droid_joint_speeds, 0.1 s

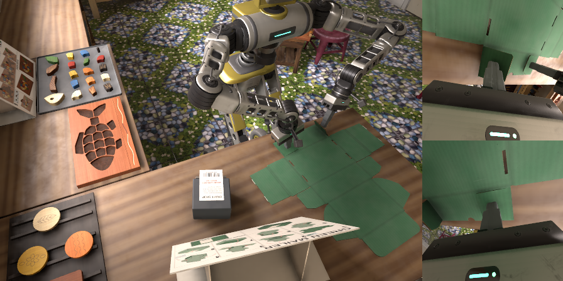R joints 95 42 -115 114 89 -55 69, 381 -106 20, 0 25 -97, 2 -97 -25, 0. L joints 80 49 -97 125 -111 54 -97, 376 71 45, 19 -43 -88, 1 -90 44, 0. Torso joints 283. Base. Camera 854 -690 867, -57 30 -77, 46 89 0

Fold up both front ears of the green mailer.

[0.00, -0.01, 0.00, 0.00, 0.00, 0.00, 0.00, 1.00, -0.05, -0.79, -0.17, -0.54, 0.00, 0.45, 0.18, 1.00, 0.000, 0.000, 0.000, 0.00]
